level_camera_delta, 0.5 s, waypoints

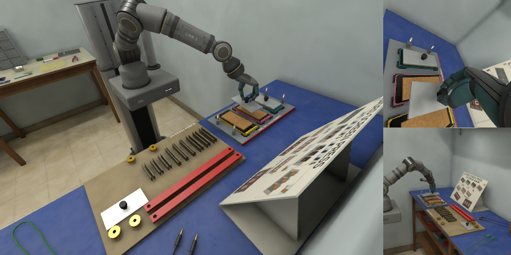R 190 399 634, -1 100 0, 97 1 -23, 12, tips 13 26 104, 20 50 105, 6 51 105. Base. Camera 1288, -6 64 76, 100 9 0

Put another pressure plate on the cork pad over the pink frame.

R535537525500487499488t502516494i499491497m499493497 B500500500
